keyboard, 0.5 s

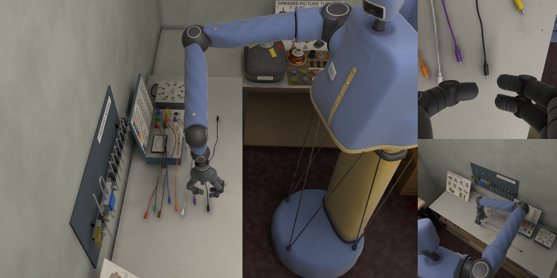R -36 1592 1002, 7 99 -9, 99 -8 -10, 23, tips 0 -24 158, 15 22 160, -15 22 160. Base. Camera 2503, -1 77 64, 100 2 0

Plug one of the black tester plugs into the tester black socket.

> d5 f29 s20 i4 q7 j3
